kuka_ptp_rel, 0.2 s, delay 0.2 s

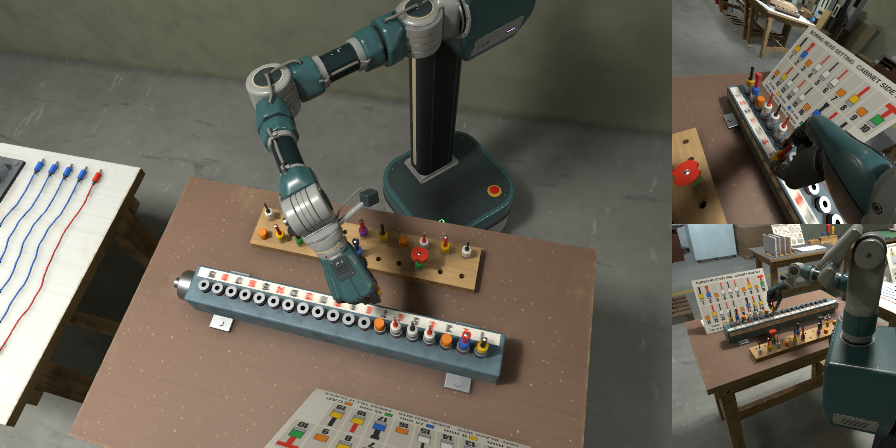R joints 89 96 -81 87 102 -61 3, 464 -542 934, 4 24 -97, 98 -18 0, 4, tips 20 34 124, 15 62 125, 7 45 63, -10 42 57, -22 41 51. Torso joints 575. Base. Camera 808 -673 1874, -47 13 -87, 49 86 -13

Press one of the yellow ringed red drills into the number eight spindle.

PTP_REL {A1 -0.19, A2 -1.51, A3 0.13, A4 -3.32, A5 0.67, A6 -0.28, A7 -2.04}
GRIP(0.0)
